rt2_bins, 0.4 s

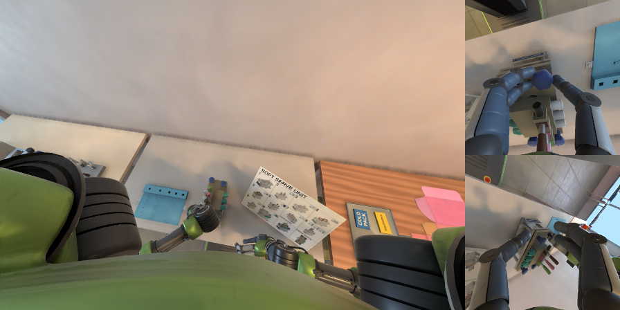R 112 -30 194, -5 74 -67, -52 56 65, 37, tips 0 -28 146, 12 26 147, -12 26 146. L 194 186 136, 0 0 -100, 32 95 0, 26, tips 0 23 147, 12 -20 147, -12 -21 147. Base. Camera 97 11 975, 50 8 -86, 16 -99 0

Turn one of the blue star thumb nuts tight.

0 128 128 128 128 128 128 181 128 128 128 128 128 128 128 128 128 128 128 128 128 128 117 239 128 101 112 128 145 119 128 146 118 128 128 128
